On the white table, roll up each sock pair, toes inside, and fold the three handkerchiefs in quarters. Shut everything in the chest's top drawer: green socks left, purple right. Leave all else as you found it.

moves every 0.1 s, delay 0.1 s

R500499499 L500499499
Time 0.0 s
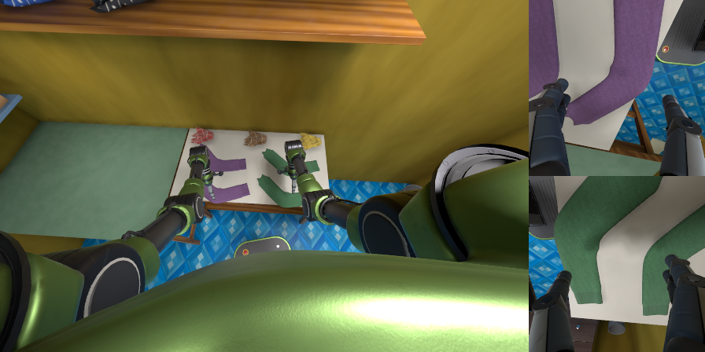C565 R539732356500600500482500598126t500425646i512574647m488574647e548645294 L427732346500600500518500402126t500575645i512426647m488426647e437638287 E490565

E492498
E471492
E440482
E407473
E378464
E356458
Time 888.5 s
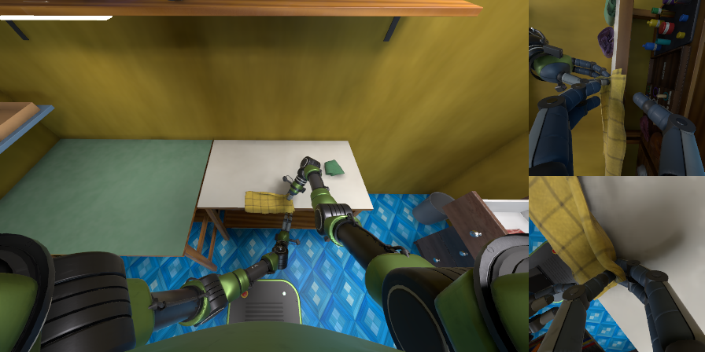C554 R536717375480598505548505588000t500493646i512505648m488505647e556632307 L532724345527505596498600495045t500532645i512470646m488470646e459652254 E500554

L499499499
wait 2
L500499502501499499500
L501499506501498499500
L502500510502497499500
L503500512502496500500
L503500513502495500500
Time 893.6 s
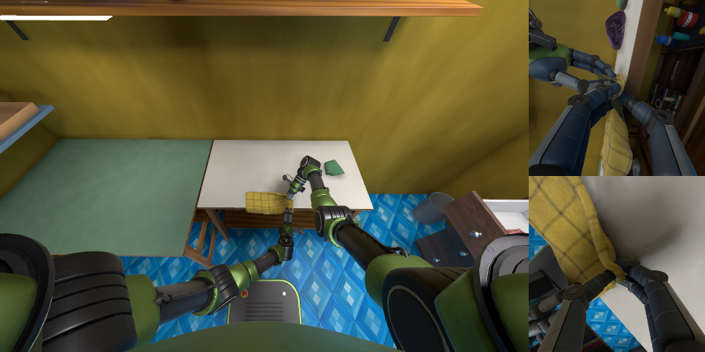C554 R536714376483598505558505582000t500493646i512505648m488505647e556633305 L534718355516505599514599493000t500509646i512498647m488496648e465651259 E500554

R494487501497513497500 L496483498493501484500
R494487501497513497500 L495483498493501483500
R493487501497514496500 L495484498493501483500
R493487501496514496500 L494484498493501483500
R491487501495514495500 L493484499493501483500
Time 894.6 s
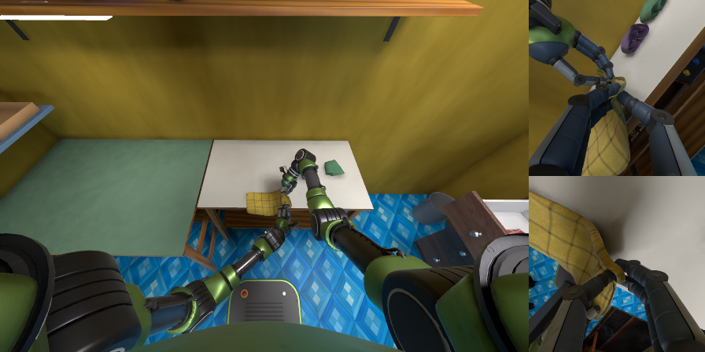C554 R530705377496600495584506554000t500493646i512505648m488504647e553634305 L529707354522516596554580474000t500509646i512498647m488496648e449654249 E500554

R485488500492515495500 L485486498493500483500
R485489500492515495500 L485487498493500483500
R484490501493514495500 L485489498493500483500
R484491501493514495500 L486490499494500483500
R484492501493514496500 L485491498494499483500
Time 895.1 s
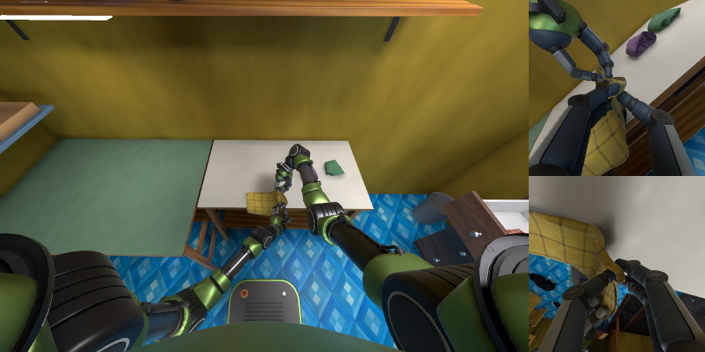C554 R523700377502598483594504533000t500493646i512505648m488504647e550631308 L522702354527520594572560467000t500509646i512498647m488497648e444654243 E500554

R484492501493514496500 L485491499495498483500
R484493501494514497500 L484491498496497482500
R483494500494514497500 L484492498496496482500
R483493500494514497500 L483493498496496482500
R482494500494514497500 L482494498496496482500
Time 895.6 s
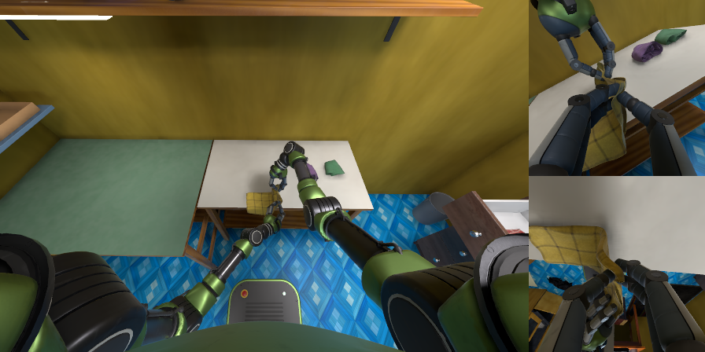C554 R518698378502597474599502516000t500494646i512505648m488504647e547628311 L517699354527519594585541467000t500509646i512498647m488496648e442653239 E500554

R481495500494514497500 L482494498497496482500
R481495501494514497500 L481494499497496482500
R481496501494514497500 L481495499497497482500
R481497501494514497500 L481497499496497482500
R481498500496514497500 L482498499497496482500
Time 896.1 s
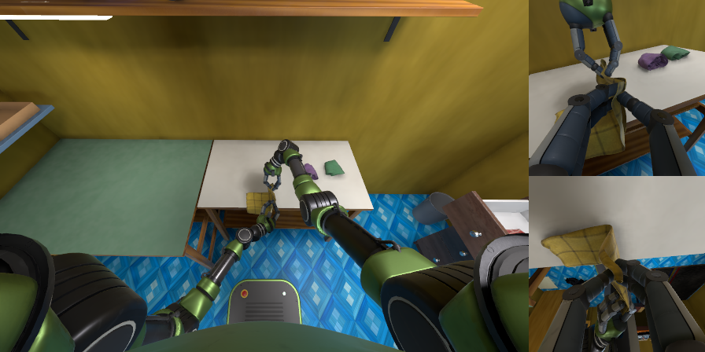C554 R510697378501594465600498497000t500494646i512505648m488504647e544624314 L509698354527518595594517470000t500509646i512498647m488496648e441653235 E500554

R481498500498513497500 L482499498497495482500
R481500500501512496500 L481501498498494482500
R481502499502512496500 L481502498498494483500
R480503499503512496500 L481503498498494483500
R480504500503512496500 L481505498498494483500
